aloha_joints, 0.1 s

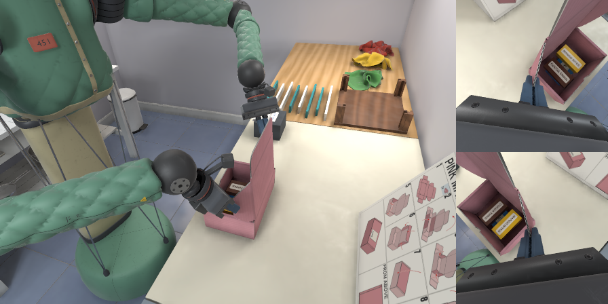R joints 64 40 -77 102 73 -55 -12, 810 -33 163, 25 53 -81, 94 -35 6, 2. L joints 59 64 -76 119 56 -51 21, 731 261 162, 48 -33 -81, -63 -78 -6, 2. Torso joints 783. Base. Camera 1113 -410 699, -50 62 -61, 80 59 -6
[1.027, 1.114, -1.327, 2.084, 0.971, -0.896, 0.363, 0.02, 1.121, 0.693, -1.343, 1.783, 1.274, -0.952, -0.203, 0.02, 0.783, 0.000, 0.000, 0.000]

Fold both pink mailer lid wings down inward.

[0.991, 1.091, -1.302, 2.127, 0.816, -0.983, 0.615, 0.00, 1.096, 0.697, -1.334, 1.840, 1.115, -0.954, 0.057, 0.00, 0.783, 0.000, 0.000, 0.000]
